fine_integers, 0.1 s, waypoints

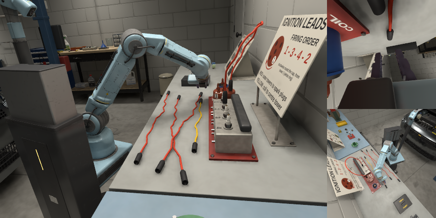R 502 -398 72, 68 14 -72, -19 98 1, 29. Base. Camera -602 -761 409, 81 46 -37, 46 -88 -9
50233,-39845,7187,-2242,23641,997,2928,0,0,0

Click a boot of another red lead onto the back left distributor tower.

51648,-38188,3445,-2306,23663,935,2928,58,34,1
